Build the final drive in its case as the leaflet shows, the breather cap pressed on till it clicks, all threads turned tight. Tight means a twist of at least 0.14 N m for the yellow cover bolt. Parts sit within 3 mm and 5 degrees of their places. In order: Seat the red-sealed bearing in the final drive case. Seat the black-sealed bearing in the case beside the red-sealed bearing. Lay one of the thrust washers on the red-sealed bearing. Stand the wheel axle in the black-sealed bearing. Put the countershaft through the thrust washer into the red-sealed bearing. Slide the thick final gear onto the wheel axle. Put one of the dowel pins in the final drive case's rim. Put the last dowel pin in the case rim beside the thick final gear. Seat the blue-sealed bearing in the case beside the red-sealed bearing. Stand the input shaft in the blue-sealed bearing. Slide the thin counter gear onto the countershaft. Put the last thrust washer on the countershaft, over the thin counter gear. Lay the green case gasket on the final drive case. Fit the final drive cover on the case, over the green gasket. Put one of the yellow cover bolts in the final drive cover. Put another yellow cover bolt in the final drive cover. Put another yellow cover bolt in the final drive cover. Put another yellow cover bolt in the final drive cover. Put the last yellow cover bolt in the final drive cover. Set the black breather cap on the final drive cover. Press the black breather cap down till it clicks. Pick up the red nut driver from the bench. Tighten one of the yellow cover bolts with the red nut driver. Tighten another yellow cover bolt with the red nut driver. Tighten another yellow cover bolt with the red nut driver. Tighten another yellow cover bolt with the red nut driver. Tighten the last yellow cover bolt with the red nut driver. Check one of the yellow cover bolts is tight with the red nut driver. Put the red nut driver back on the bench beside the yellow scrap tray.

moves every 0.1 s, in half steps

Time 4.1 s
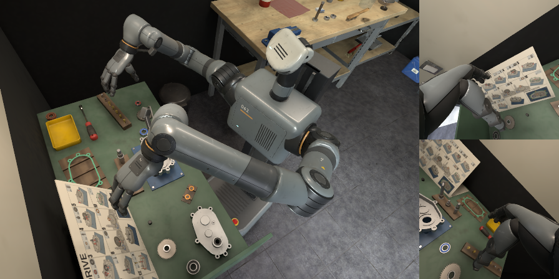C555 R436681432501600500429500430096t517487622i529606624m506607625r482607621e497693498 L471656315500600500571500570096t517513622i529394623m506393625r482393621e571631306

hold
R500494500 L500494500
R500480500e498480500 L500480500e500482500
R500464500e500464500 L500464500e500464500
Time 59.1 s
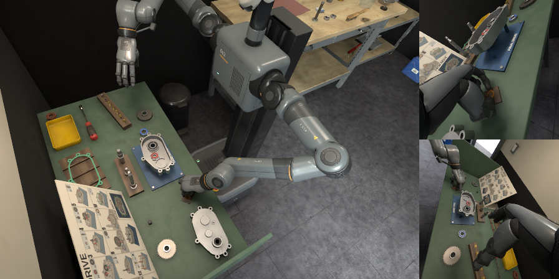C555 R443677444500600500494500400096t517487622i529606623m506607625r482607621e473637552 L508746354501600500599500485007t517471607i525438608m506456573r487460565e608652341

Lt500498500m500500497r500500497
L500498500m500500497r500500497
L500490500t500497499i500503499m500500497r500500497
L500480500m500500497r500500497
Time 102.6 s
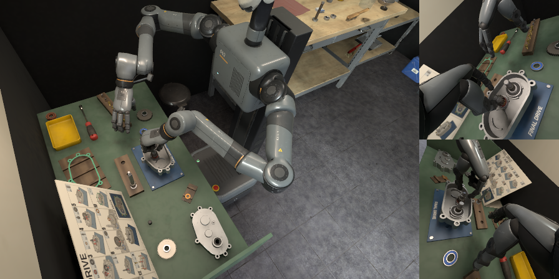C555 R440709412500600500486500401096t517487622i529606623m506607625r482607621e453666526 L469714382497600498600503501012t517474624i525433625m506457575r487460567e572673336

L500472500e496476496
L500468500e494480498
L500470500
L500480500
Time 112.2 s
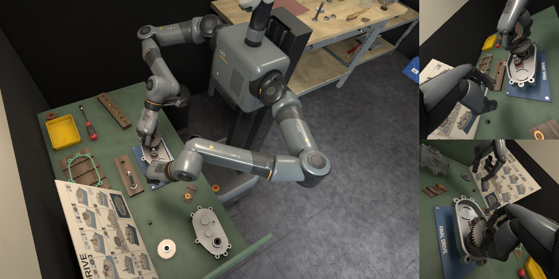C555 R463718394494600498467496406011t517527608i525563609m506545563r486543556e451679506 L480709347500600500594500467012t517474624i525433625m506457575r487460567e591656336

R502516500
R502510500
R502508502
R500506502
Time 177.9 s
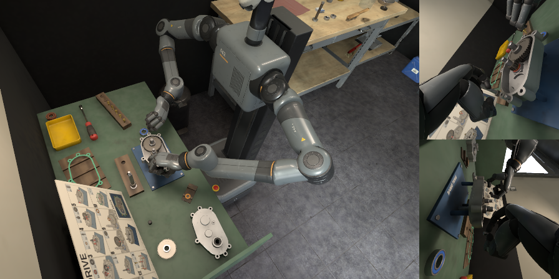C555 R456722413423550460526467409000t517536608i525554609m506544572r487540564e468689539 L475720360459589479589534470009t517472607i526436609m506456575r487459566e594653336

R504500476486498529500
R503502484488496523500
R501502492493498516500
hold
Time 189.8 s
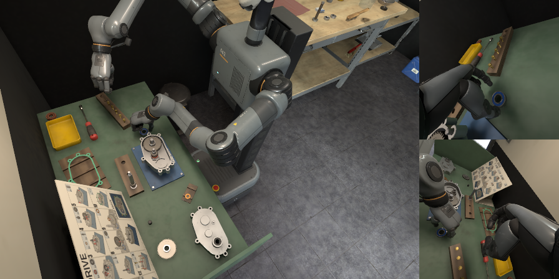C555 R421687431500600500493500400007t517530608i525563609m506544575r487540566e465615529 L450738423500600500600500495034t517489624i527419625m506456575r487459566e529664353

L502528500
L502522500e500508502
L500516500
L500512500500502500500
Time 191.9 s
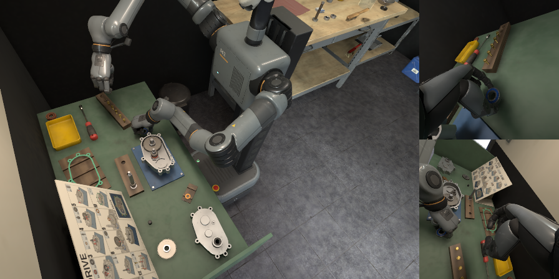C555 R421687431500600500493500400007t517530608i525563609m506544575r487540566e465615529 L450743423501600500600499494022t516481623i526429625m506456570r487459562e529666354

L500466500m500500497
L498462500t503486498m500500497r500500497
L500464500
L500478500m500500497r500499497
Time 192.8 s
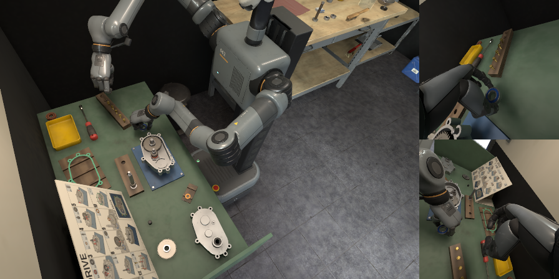C555 R421687431500600500493500400007t517530608i525563609m506544575r487540566e465615529 L450735423501600500600499494022t516481623i526429625m506455564r486458557e529662353

L505478488500498500500e509480491
L509466483502498498500e511466487
L514454477502498496500
L517440467500498496500
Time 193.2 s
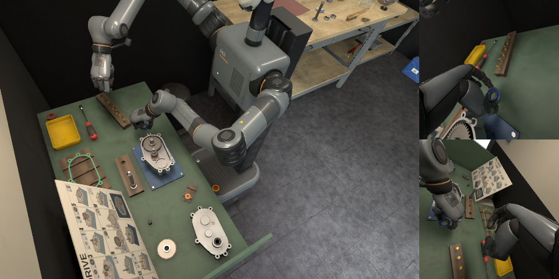C555 R421687431500600500493500400007t517530608i525563609m506544575r487540566e465615529 L452727418502600501600498495022t516481623i526429625m506455563r486458557e532656350

L519426461500496496500
L523420458500496496500
L526420452500496496500
L528426444500496494500e558446474
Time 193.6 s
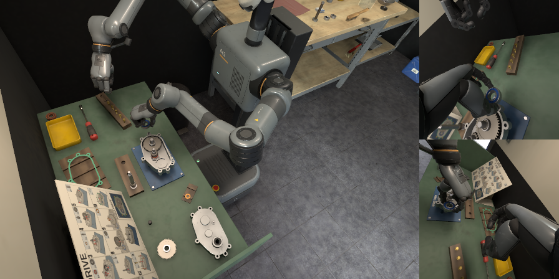C555 R421686431500600500493500400007t517530608i525563609m506544575r487540566e465615529 L457710408504600502600496498022t516481623i526429625m506455563r486458557e542645344

L533438436500496494500e564450477
L540464425500496494500e574466475
L544488415500496494500e580484476
L545500411500496494500e582488480
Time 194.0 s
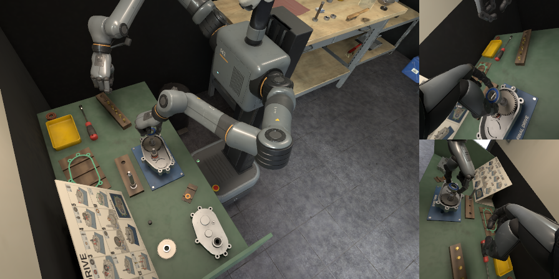C555 R421687431500600500493500400007t517530608i525563609m506544575r487540566e465615529 L466704391508600503600492501022t516481623i526429625m506455563r486458557e558638339

L545506413501496492500
L540520425501494492500
L533536438500494494500
L521548457
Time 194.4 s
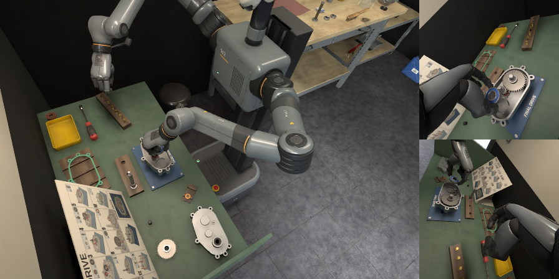C555 R421686431500600500493500400007t517530608i525563609m506544575r487540566e465615529 L475709376512599504599488505022t516481623i526429625m506455563r486458557e572638336

L512550477
L505540490500500498500
L502528498
L500514500
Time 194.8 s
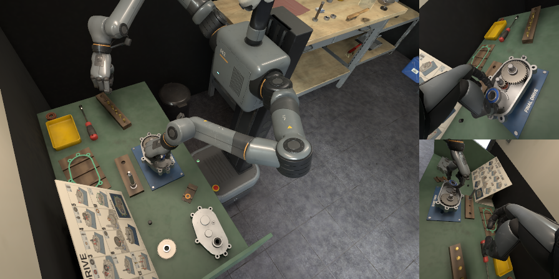C555 R421687431500600500493500400007t517530608i525563609m506544575r487540566e465615529 L476717374513599504599487505022t516481623i526429625m506455563r486458557e573641336

hold
hold
L500510500
L500520500498500500500
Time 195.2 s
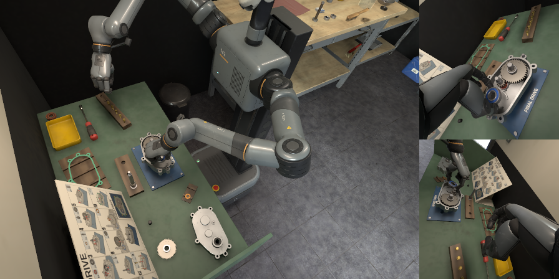C555 R421686431499600500493500400007t517530608i525563609m506544575r487540566e465615529 L476719374513599504599487505022t516481623i526429625m506455563r486458557e573642335

L500528500
L502532500498500498500e486508501
L502528500
L500518500498500500500
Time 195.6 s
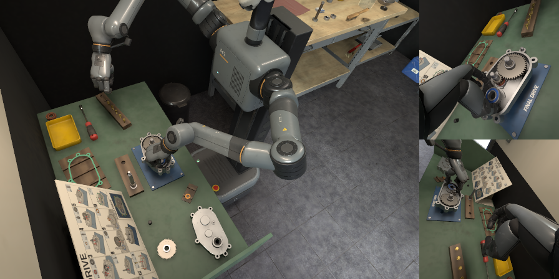C555 R421687431499600500493500400007t517530608i525563609m506544575r487540566e465615529 L476725374514599503599486505022t516481623i526429625m506455563r486458557e570644335

L502514502t504487498
L500508502
L498504500
Lt501490499i499510498
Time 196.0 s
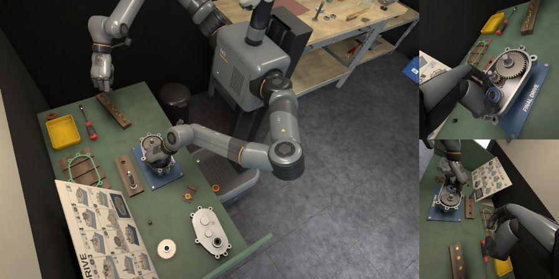C555 R421687431500600500493500400007t517530608i525563609m506544575r487540566e465615529 L476727374514599502599486505023t518481624i526429625m506455563r486458557e570645335

L498500500t500496500i500503500
Lt499500500i500499500
Lt500501500i500499500
Lt500501500i500498500
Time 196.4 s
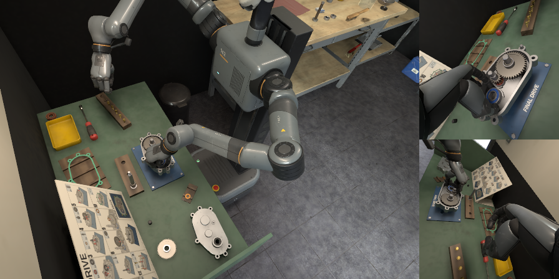C555 R421687431499600500493500400007t517530608i525563609m506544575r487540566e465615529 L476727374514599502599486505025t517483624i526428625m506455563r486458557e569645335

Lt500502500i500498500
Lt500505500i501493500m500500502r500501501
Lm500501506r500501505
Lm500502507r500502506
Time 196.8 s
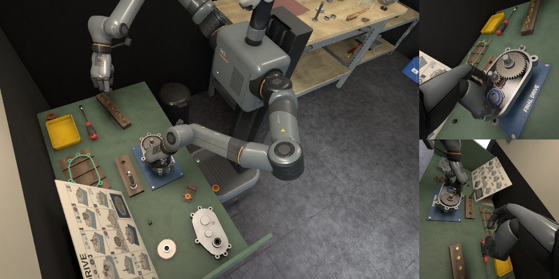C555 R421687431500600500493500400007t517530608i525563609m506544575r487540566e465615529 L475727374514599502599486505030t517485624i526421625m506456567r487459560e569645335

Li500498500m500501507r500502506
Lt499504500m500500506r500501505
Lr500500504
Lt499505500
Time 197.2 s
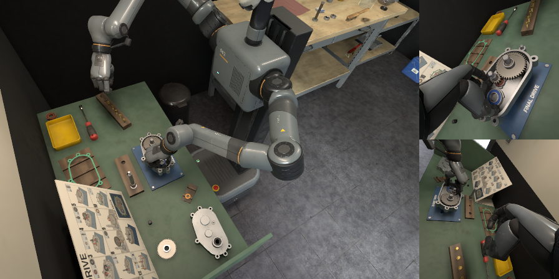C555 R421687431500600500493500400007t517530608i525563609m506544575r487540566e465615529 L475727374514599502599486505030t517485624i527420625m506456574r487460566e569645335

L502494500
L502486500
L502480500t500505500
L502478500
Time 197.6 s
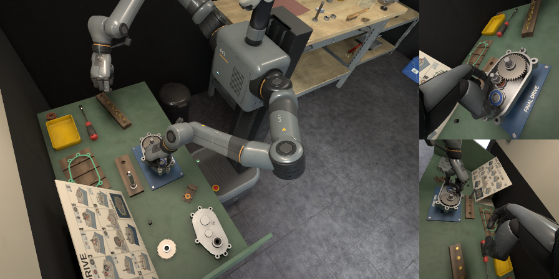C555 R421687431500600500493500400007t517530608i525563609m506544575r487540566e465615529 L475724374514599502599486505033t517488624i527420625m506456574r487460566e570644335

L502470500t500504499
L500462500t500501500
L500460500t500498500
L500466500t500497500
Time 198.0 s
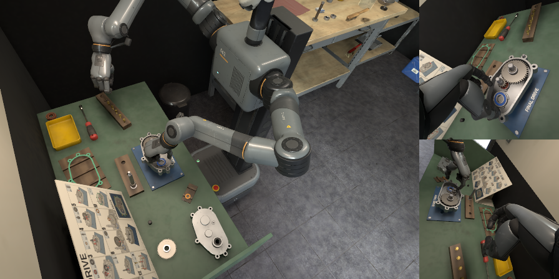C555 R421687431500600500493500400007t517530608i525563609m506544575r487540566e465615529 L476716374514599502599486505035t517490624i527420625m506456574r487460566e572641336

L500480500
hold
hold
hold
R510508495 L492498493500500502500t500495500i499506500
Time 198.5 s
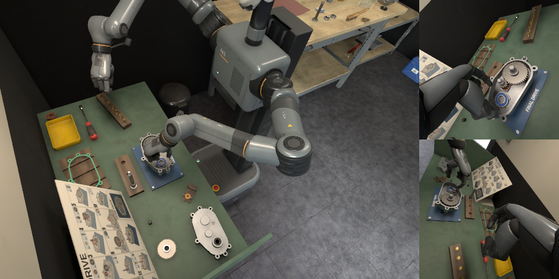C555 R421687431500600500493500400007t517530608i525563609m506544575r487540566e465615529 L476714374514599502599486505033t517488623i527420625m506456574r487460566e572640336

R521518490 L483494487500502504500t500489500i499510500
R531530482 L474492478500504504500t500497500i500503499
R542540479 L464490469500506506500t500493500i499507499m500500498r500500498
R544544477 L453488460501506508500t500499500i500503500m500500501r500500501e484496503
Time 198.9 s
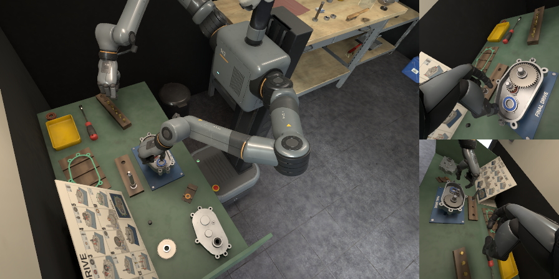C555 R428693428500600500493500400007t517530608i525563609m506544575r487540566e465614527 L470713370511599502599489502023t517481623i526427624m506456574r487460566e571640336

R544542477e491502485 L445484454499506508500t500497500m500500501r500500501e478496504
R535532483e490510493 L441482453499506508500r500500501e474500504
R523522490e490512497 L443484456499506510500t500493499i499506499m500500499r500500499e473502506
R512510495e494508500 L451486460499506510500t500499500i500501500m500499500r500500499
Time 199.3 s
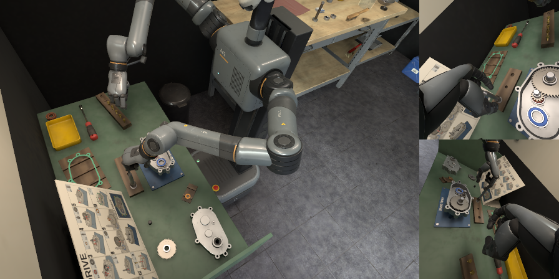C555 R435700424500600500493500400007t517530608i525563609m506544575r487540566e463615525 L457710359505600501600495498017t517478623i525431625m506456575r487460567e565640337

R504502498 L460490467499504508500t500499500i500499500m500499500r500500501
L472492476500504506500m500500501r500500501
L481494485
L490496493
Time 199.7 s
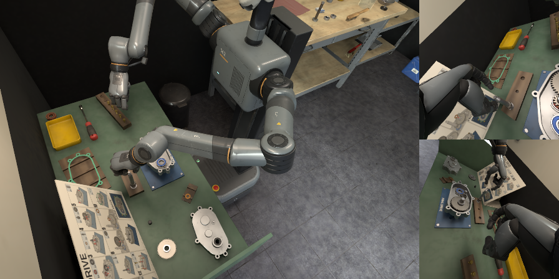C555 R436700424499600500493500400007t517530608i525563609m506544575r487540566e463615525 L450708354501600501600499494017t517477623i526431625m506456575r487460567e561640337

L498498498498500502500
hold
hold
L500512500
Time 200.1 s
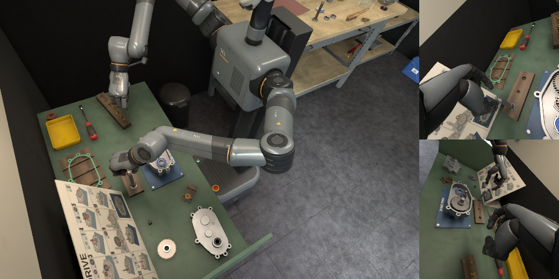C555 R436700424499600500493500400007t517530608i525563609m506544575r487540566e463615525 L450708353500600500600500494017t517477623i526431625m506456575r487460567e561640337

L500524500
L502532500
L502532500
L500528500
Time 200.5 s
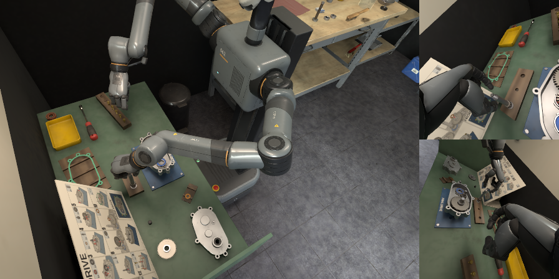C555 R436700424500600500493500400007t517530608i525563609m506544575r487540566e463615525 L450713353501600500600499494017t517477623i526431625m506456575r487460567e560643337

L500520500
L500518500
L500516500
hold
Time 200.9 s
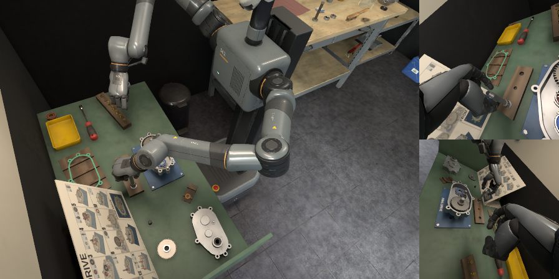C555 R436700424499600500493500400007t517530608i525563609m506544575r487540566e463615525 L450718353500600500600500494017t517477623i526431625m506456575r487460567e560645337

hold
L500500500
Lt500495500i499505500
hold
hold
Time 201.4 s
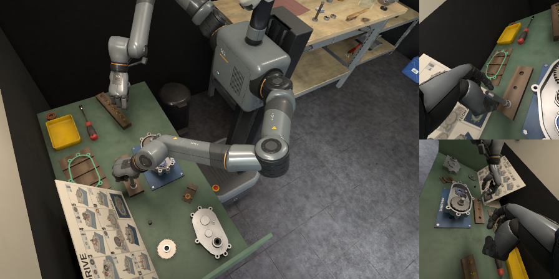C555 R436700424499600500493500400007t517530608i525563609m506544575r487540566e463615525 L450718353500600500600500494012t517473623i525434625m506456575r487460567e560646337

Lt500497500i499505500
Lt500497500i500505500
Lt500497500i500505500
Lt500496500i499505500
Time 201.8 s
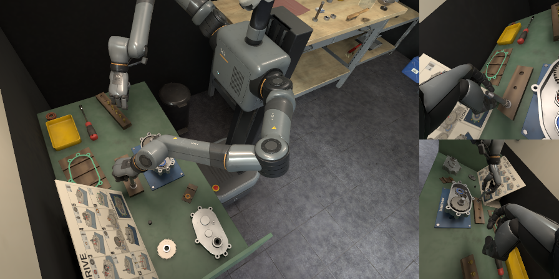C555 R436700424499600500493500400007t517530608i525563609m506544575r487540566e463615525 L450718353500600500600500494006t517470623i525439625m506456575r487460567e560646337

Lt500496500i500505500
Lt500501500i500502500
Lt501495499i500506498m500500499r500500499
Lt501489496i499511495m500500497r500500497
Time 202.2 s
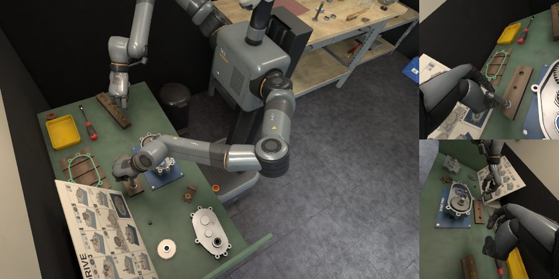C555 R436700424499600500493500400007t517530608i525563609m506544575r487540566e463615525 L450718353500600500600500494004t517470624i524442625m506456575r487460567e560646337

Lt502484495i499514494
L500496500m500500497r500500497
L500490500t503485495i499515494m500500497r500500497
L500482500m500500497r500500497
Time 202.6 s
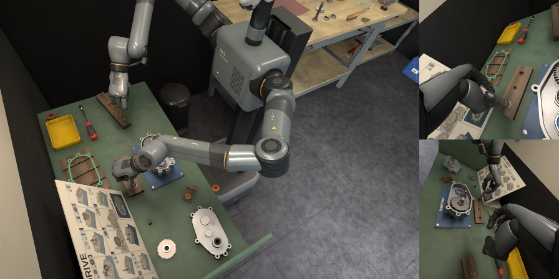C555 R436700424500600500493500400007t517530608i525563609m506544575r487540566e463615525 L450718353500600500600500494001t516468623i524443625m506456571r487460563e560645337

L502478500t503485496m500500497r500500497
L502474500m500500497r500500497
L500466500
L500460502m500500497r500499497
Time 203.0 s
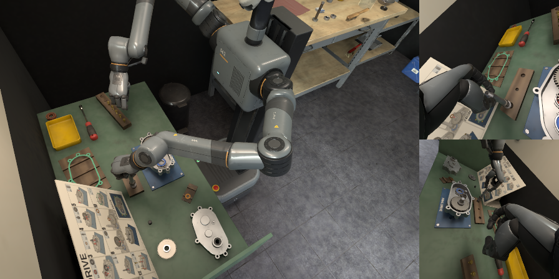C555 R436700424499600500493500400007t517530608i525563609m506544575r487540566e463615525 L450712353500600500600500495001t515467623i524443625m506456568r487460560e561643337

L500460502e506478502
L502468502t504486496m500500497e504482502
L502484500r500499499e500490502
hold
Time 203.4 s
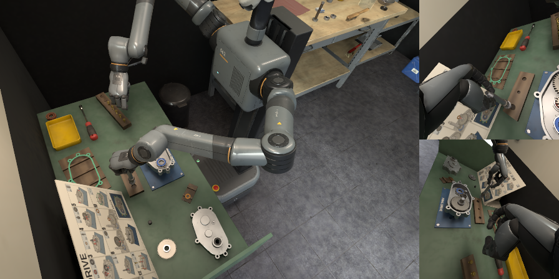C555 R436700424500600500493500400007t517530608i525563609m506544575r487540566e463615525 L450706353500600500600500494001t515467623i524443625m506456565r487459557e562640337

Lt504485495m500499499r500499499
hold
L504492504
L509482509
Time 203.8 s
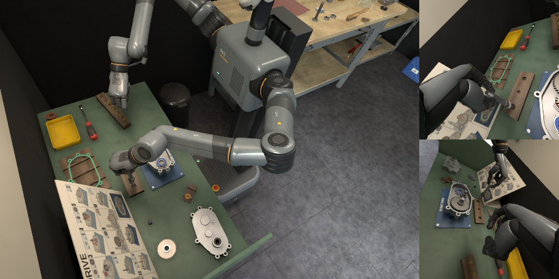C555 R436700424500600500493500400007t517530608i525563609m506544575r487540566e463615525 L450706354500600500600500494002t516467623i524443625m506455564r486458556e562640337

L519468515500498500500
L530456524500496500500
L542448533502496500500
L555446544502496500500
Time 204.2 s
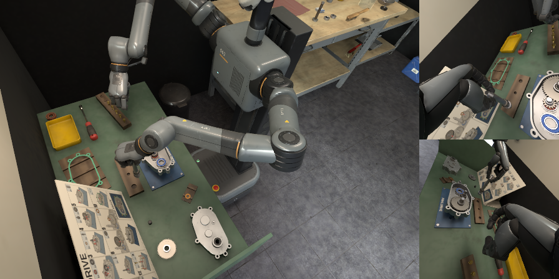C555 R436700424500600500493500400007t517530608i525563609m506544575r487540566e463615525 L456698359500600501600500497002t516467623i524443625m506455564r486458556e568636337

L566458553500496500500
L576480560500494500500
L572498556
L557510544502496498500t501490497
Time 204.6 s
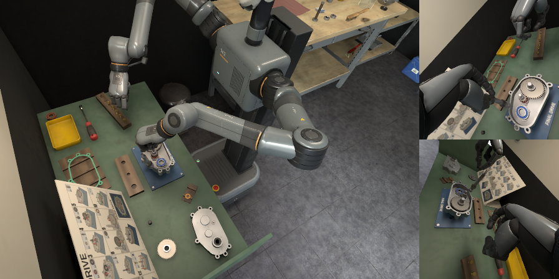C555 R436700424500600500493500400007t517530608i525563609m506544575r487540566e463615525 L471692371499600500600501500000t517460621i524450622m506455564r486458556e581633337

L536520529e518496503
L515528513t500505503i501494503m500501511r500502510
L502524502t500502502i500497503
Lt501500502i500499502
